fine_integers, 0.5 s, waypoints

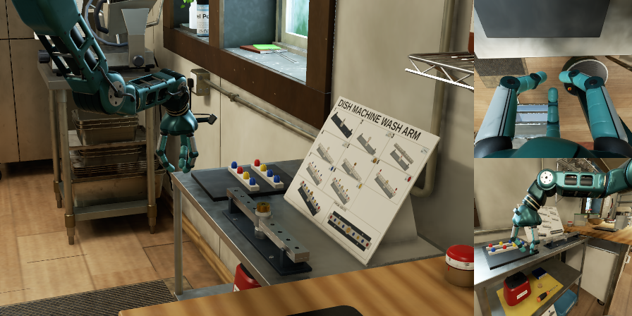R 523 274 76, 0 0 -100, -68 -73 0, 26, tips 0 -21 152, 18 11 152, -19 11 152. Base. Camera -250 -1240 621, 51 81 -29, 85 -53 1
52343,27373,7605,29203,-11505,66,2595,0,-2090,15221,1828,1055,15229,-1890,1091,15247,0,0,0

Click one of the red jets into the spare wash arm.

52404,27416,6939,29270,-11592,84,2596,0,-2039,15220,1803,975,15254,-1984,1117,15286,-2,0,4
